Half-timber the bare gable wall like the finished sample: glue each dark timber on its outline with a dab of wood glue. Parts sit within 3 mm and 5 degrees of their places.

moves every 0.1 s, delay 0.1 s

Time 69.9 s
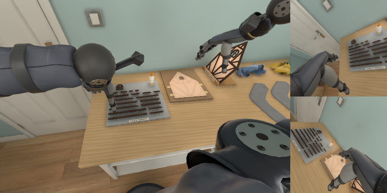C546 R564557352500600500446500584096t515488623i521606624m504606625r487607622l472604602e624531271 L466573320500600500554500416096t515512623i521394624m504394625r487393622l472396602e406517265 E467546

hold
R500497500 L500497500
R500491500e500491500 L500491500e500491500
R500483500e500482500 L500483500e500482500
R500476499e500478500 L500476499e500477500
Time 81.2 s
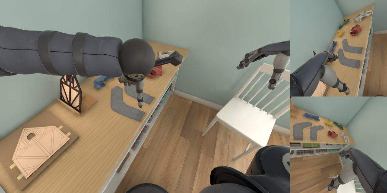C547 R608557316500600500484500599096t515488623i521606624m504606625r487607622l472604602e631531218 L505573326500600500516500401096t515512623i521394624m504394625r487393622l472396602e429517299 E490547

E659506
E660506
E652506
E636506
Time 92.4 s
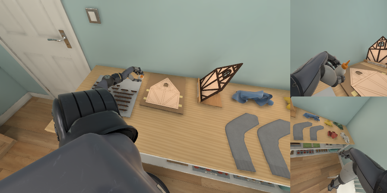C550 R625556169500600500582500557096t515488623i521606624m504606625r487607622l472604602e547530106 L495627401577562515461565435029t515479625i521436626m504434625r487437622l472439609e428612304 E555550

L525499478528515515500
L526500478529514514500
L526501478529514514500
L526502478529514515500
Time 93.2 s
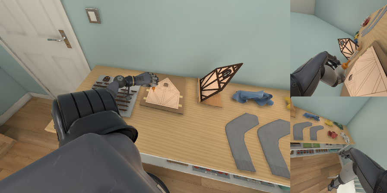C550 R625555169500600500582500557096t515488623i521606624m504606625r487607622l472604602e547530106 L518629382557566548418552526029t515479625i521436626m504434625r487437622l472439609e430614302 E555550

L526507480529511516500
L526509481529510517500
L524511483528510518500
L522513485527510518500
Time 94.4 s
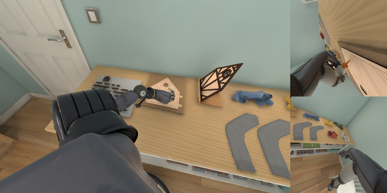C550 R625555169500600500582500557096t515488623i521606624m504606625r487607622l472604602e547530106 L535638371549544575423481561029t515478625i521436626m504433626r488437622l472439609e431614305 E555550

L500510498
L498511496500499500500
L496509495
L497505496
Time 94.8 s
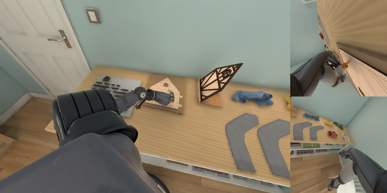C550 R625555169500600500582500557096t515488623i521606624m504606625r487607622l472604602e547530106 L535642370548544576423481560029t515479624i521436626m504434625r488437622l472439609e431614303 E555550

hold
hold
L499499501
L497494506
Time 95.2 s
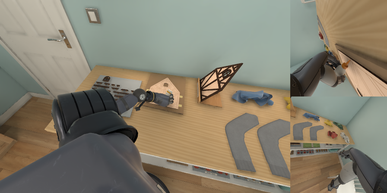C550 R625556169500600500582500557096t515488623i521606624m504606625r487607622l472604602e547530106 L534643370548544576423481560029t515479624i521436626m504434625r488437622l472439609e430614303 E555550

L493488512
L482488518e490489509
L471494520e484486506
L466502522e483486504
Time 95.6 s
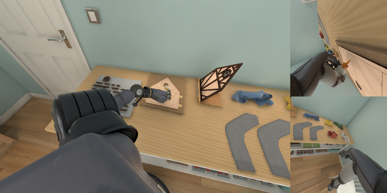C550 R625556169500600500582500557096t515488623i521606624m504606625r487607622l472604602e547530106 L527639376548545576423481560029t515479624i521436626m504434625r488437622l472439609e426610306 E555550

L468507520500500500500e487490501
L478509510
L489510500
L496506497
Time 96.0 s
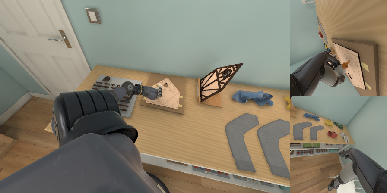C550 R625555169500600500582500557096t515488623i521606624m504606625r487607622l472604602e547530106 L517643381548545575423481561029t515479624i521436626m504434625r488437622l472439609e422607305 E555550

hold
hold
L500499501
L502493506
L502489514
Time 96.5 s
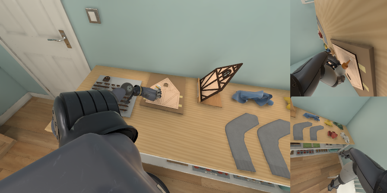C550 R625556169500600500582500557096t515488623i521606624m504606625r487607622l472604602e547530106 L517643381548545575423481560029t515479624i521436626m504434625r488437622l472439609e422607305 E555550

L497494528i500506498m499500500
L491501538
L491507525
L493508505
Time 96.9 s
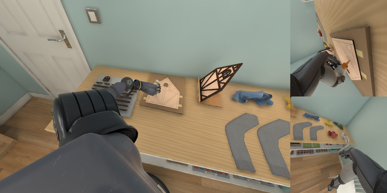C550 R625556169500600500582500557096t515488623i521606624m504606625r487607622l472604602e547530106 L515641394548544576423481560029t515479624i521436626m503434625r488437622l472439609e426607312 E555550

L496505496
hold
L500500499
L501500501
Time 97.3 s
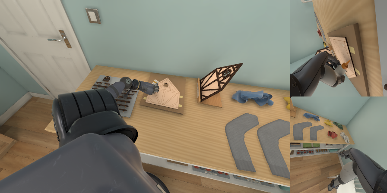C550 R625556169500600500582500557096t515488623i521606624m504606625r487607622l472604602e547530106 L514643393548544576423481560029t515479624i521436626m503434625r488437622l472439609e425607311 E555550

L506494502
L514488502
L529493496
L539501491
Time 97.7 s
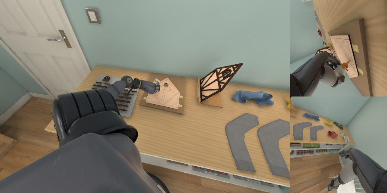C550 R625555169500600500582500557096t515488623i521606624m504606625r487607622l472604602e547530106 L521641393548545576423481560029t515479624i521436626m503434625r488437622l472439609e428607314 E555550

L528502492
L511500497
L501500499
hold
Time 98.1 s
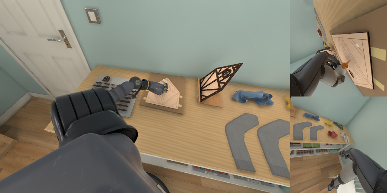C550 R625556169500600500582500557096t515488623i521606624m504606625r487607622l472604602e547530106 L528641391548545576423481560029t515479624i521436626m503434625r488437622l472439609e431608316 E555550

hold
hold
L498505498
L496508496
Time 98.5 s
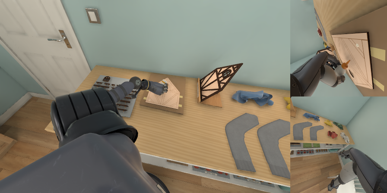C550 R625556169500600500582500557096t515488623i521606624m504606625r487607622l472604602e547530106 L528641391548545576423481560029t515479624i521436626m503434625r488437622l472439609e431608315 E555550

L497506496
hold
L500500500500501501500
L501499502
